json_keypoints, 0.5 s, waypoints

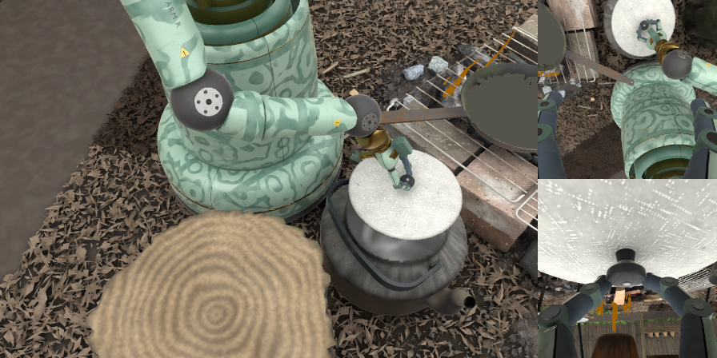R 421 119 309, 42 39 -82, -69 73 0, 19, tips 0 -16 96, 0 15 97. L 384 167 672, 0 0 -100, 0 -100 0, 83, tips 0 50 96, 0 -49 97. Camera 717 -276 977, -53 23 -82, 50 86 -8
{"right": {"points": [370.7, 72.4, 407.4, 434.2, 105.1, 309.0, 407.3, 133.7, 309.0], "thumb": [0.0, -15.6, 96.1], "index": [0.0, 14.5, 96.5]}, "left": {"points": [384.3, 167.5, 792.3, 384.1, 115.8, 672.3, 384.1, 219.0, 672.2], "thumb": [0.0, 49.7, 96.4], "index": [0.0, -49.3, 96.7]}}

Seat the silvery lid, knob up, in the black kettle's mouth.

{"right": {"points": [370.7, 72.1, 346.4, 429.2, 109.9, 247.9, 412.4, 127.9, 247.9], "thumb": [0.0, -1.9, 90.9], "index": [0.0, -5.4, 87.4]}, "left": {"points": [384.3, 167.2, 792.1, 384.2, 115.6, 672.1, 384.1, 218.8, 672.1]}}
